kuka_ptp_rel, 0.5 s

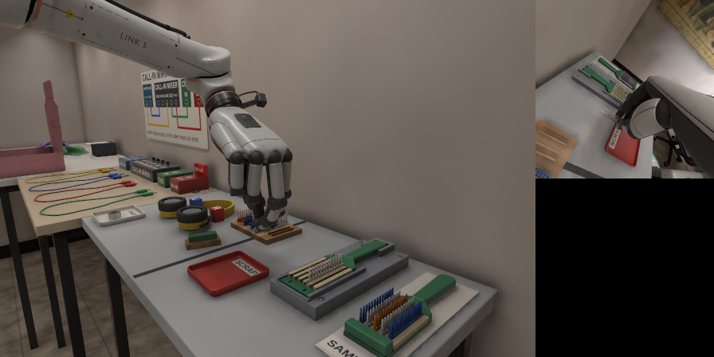R joints 6 18 88 -68 100 74, 593 -196 91, -2 -1 -100, -24 -97 1, 0, tips 21 58 176, 33 76 178, 9 76 178, -14 59 81, -31 59 74. Torso joints 309. Camera 157 -544 285, 77 60 -22, 61 -79 -2

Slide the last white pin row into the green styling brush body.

PTP_REL {A1 8.35, A2 -10.63, A3 15.83, A4 0.11, A5 -9.86, A6 0.09}
SET_ring({ring_x -0.4, ring_y 0.9, ring_z -0.5})
